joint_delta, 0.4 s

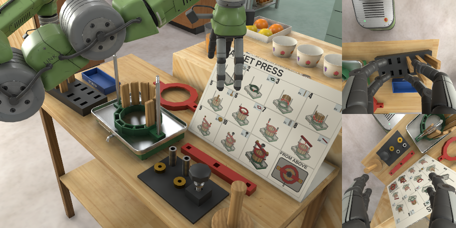R joints 15 21 83 12 114 156 48, 570 -330 344, 0 1 -100, 64 77 1, 126, tips 18 -74 147, 18 74 147, -18 74 147, -18 -74 147. L joints 12 -31 78 63 55 -141 -51, 434 272 160, 0 0 -100, 7 100 0, 53, tips 18 34 147, 18 -34 147, -18 -27 147, -18 20 147. Torso joints 751. Base. Camera -6 -782 728, 55 60 -58, 74 -67 1

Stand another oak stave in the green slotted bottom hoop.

R500503507489504496504500m500500500 L551535455491463546502501i500499500m500500500r500500500 T498 B500500500
